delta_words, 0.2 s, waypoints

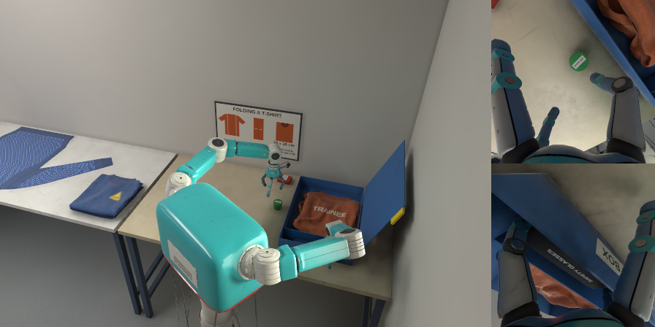R 402 1410 1296, 12 93 35, -95 1 31, 126, tips 0 -78 120, 99 0 106, 0 84 117, -99 0 106. L 135 1303 1635, 0 100 1, 95 0 -32, 69, tips 0 41 123, 96 0 108, 0 -42 123, -96 0 108. Base. Camera 1456, 0 58 82, 100 1 0

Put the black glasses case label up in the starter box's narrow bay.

R down 6 tipaway 0t500511504i503500499m500484507r497500499 L right 0 open 1t500500500i500500500m500500500r500500500 B500500500
